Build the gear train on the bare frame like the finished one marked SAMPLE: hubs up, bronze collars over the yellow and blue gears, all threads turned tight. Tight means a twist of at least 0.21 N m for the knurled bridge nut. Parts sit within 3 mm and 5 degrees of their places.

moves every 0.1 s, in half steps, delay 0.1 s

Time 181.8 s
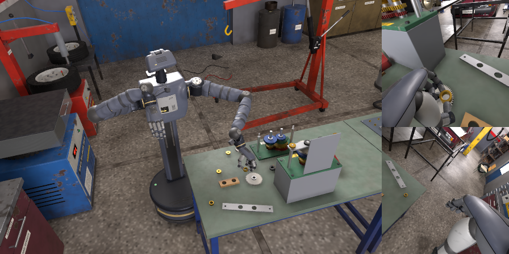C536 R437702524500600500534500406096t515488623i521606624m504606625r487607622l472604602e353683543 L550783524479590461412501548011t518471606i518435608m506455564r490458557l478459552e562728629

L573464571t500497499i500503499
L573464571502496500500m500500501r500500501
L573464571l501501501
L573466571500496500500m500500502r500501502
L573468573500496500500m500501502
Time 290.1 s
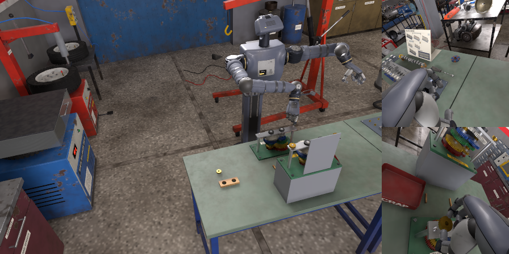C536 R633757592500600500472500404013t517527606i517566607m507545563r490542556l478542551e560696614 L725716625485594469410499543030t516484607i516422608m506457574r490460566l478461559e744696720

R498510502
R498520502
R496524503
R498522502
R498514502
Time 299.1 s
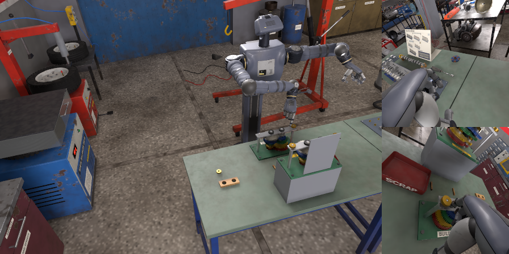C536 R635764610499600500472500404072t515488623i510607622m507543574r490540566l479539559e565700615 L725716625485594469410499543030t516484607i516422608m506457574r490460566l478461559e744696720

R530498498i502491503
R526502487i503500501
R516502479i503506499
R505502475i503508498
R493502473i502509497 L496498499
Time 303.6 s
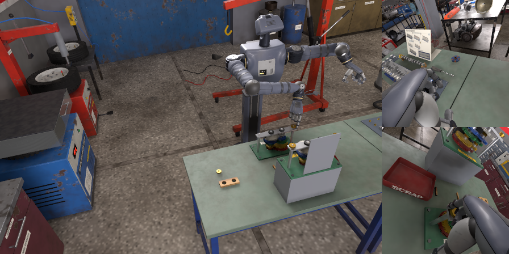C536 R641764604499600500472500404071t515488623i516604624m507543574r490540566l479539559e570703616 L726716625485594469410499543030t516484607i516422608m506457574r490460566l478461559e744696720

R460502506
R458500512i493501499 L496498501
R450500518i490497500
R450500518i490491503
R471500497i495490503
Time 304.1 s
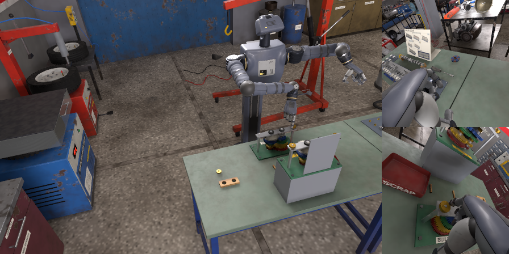C536 R632764605500600500473500404072t515488623i515608623m507543574r490540566l479539559e562702614 L725716625485594470410499543030t516484607i516422608m506457574r490460566l478461559e744696720

R496500470i500499500
R529500460i502502499 L508504498
R557500467
R564500492i501506498 L500500502
R557500521i501506498
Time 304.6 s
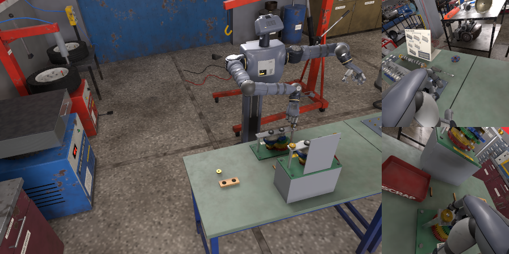C536 R637764599499600501472500404069t515488623i515601625m507543574r490540566l479539559e564701615 L726716625485594469410499543030t516484607i516422608m506457574r490460566l478461559e744696720

R530498531
R494500524i500504499
R469502510 L497500496
R462504503
R460502504i497501499
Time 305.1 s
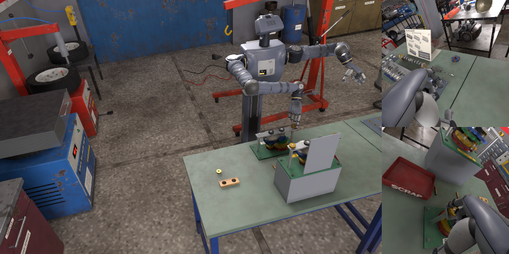C536 R640764604500600500473500404071t515488623i520606624m507543574r490540566l479539559e569702616 L726716625485594469410499543030t516484607i516422608m506457574r490460566l478461559e744696720

R458500512i495498500
R455498519e464508495
R458498516i495489504e469504496 L495496505
R475498495i496490503e475498497
R496498468i498498501e487496498 L502500500
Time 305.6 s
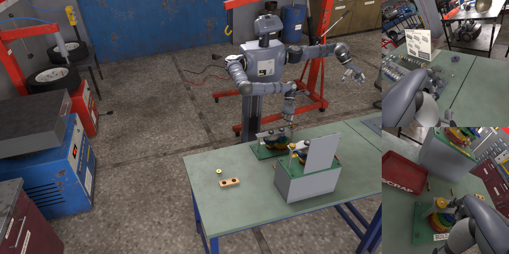C536 R630764606500600500472500404071t515488623i515605624m507543574r490540566l479539559e560702614 L725716625485594469410500543030t516484607i516422608m506457574r490460566l478461559e744696720

R506500466i500501500 L504502499
hold
Ri501501500
R498498502
R498500500 L498498500
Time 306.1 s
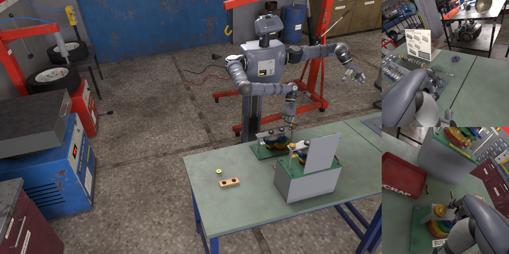C536 R630764601499600500472500404071t515488623i515605624m507543574r490540566l479539559e559702614 L725716625485594469410499543030t516484607i516422608m506457574r490460566l478461559e744696720

L500500498
hold
R500502498
hold
hold
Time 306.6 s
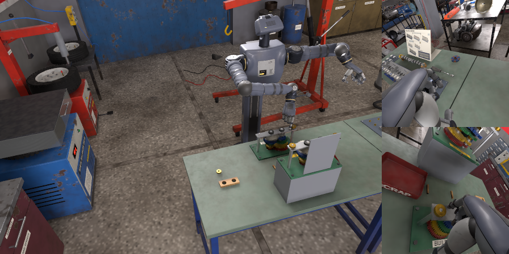C536 R630764601500600500472500404071t515488623i515605624m507543574r490540566l479539559e559702614 L725716625485594469410499543030t516484607i516422608m506457574r490460566l478461559e744696720

hold
hold
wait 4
R528498488
R558498483
R565498500
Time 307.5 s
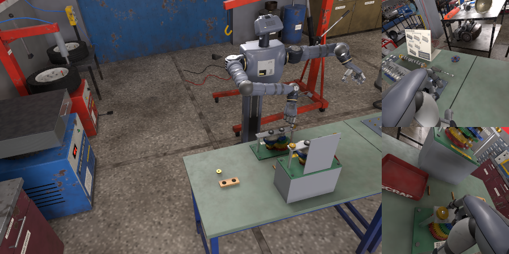C536 R634764599500600500472500404071t515488623i515605624m507543574r490540566l479539559e561702614 L725716625485594469410500543030t516484607i516422608m506457574r490460566l478461559e744696720

R555498522e553516512
R520500529e522518506
R484502521e487514498
R465502509e470504494
R462502503
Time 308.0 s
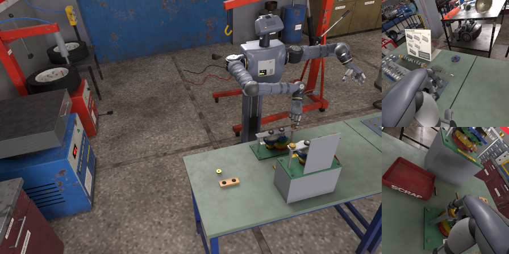C536 R641764604500600500472500404071t515488623i517605624m507543574r490540566l479539559e569704616 L726716625485594469410499543030t516484607i516422608m506457574r490460566l478461559e744696720

R461502508i497500500
R458500514
R455500519i494493502
R458500512i493490503
R479500488i495493502
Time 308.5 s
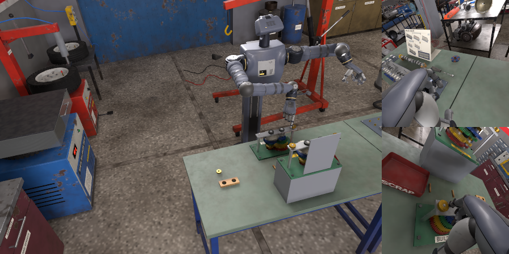C536 R631764605500600500473500404071t515488623i516605624m507543574r490540566l479539559e561704614 L725716625485594469410499543030t516484607i516422608m506457574r490460566l478461559e744696720

R505500462i499502499
R537502460i501505498
R558500474
R564498502 L500500502
R554498524
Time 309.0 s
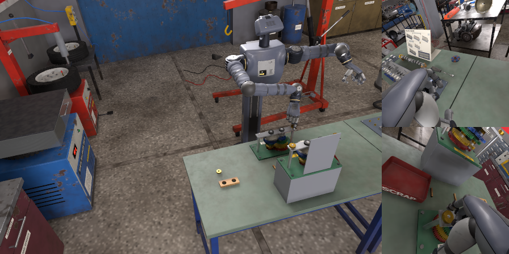C536 R638764599499600501472500404069t515488623i515601625m507543574r490540566l479539559e564703615 L725716625485594469410499543030t516484607i516422608m506457574r490460566l478461559e744696720

R520500529
R483502520
R465504509
R462502503i500505498
R458502506i498506498e466506494
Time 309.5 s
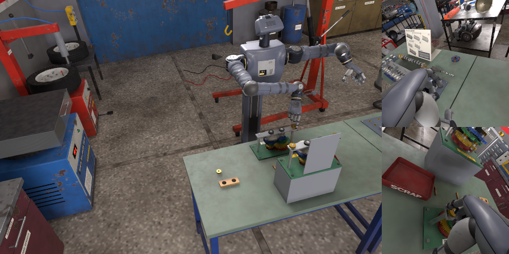C536 R640764604500600500473500404069t515488623i521601626m507543574r490540566l479539559e568704616 L726716625485594469410499543030t516484607i516422608m506457574r490460566l478461559e744696720

R451502512i492506497 L494498501
R443500513i488505497
R440500504i483501498 L486494501
R448500484i477498500
R482502473i485493501 L486492503
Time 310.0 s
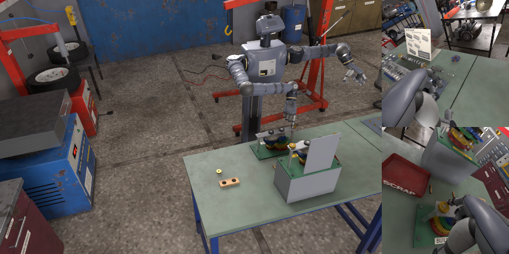C536 R631764604499600500475500403073t515488623i517608623m507543574r490540566l479539559e560703614 L726717625484594469410499543030t516484607i516422608m506457574r490460566l478461559e744696720

R532500465i499499500 L500498502
R568502474i504500501 L513504502
R575500500i505500501
R555498522 L502500502
R514498528
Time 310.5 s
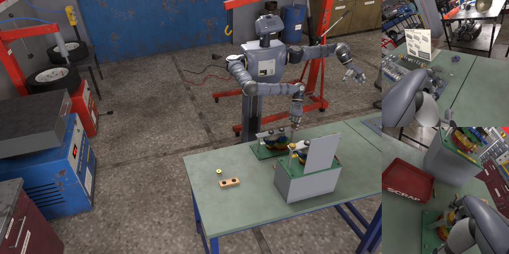C536 R642764600499600501472500404071t515488623i514606623m507543574r490540566l479539559e567703616 L726716625485594469410499543030t516484607i516422608m506457574r490460566l478461559e744696720

R478500521
R465502509
R466504503
R463502507i497500500e466508494
R456500515i495499500 L496498501
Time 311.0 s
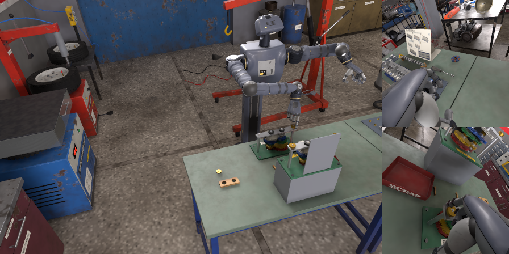C536 R639764604500600500474500403072t515488623i522607624m507543574r490540566l479539559e567703615 L726716625485594469410499543030t516484607i516422608m506457574r490460566l478461559e744696720

R446500515i491498500
R442500507i486494502 L486494501
R466502490i489489504 L488494502
R499500465i497497501
R539500462i501500500 L508502500
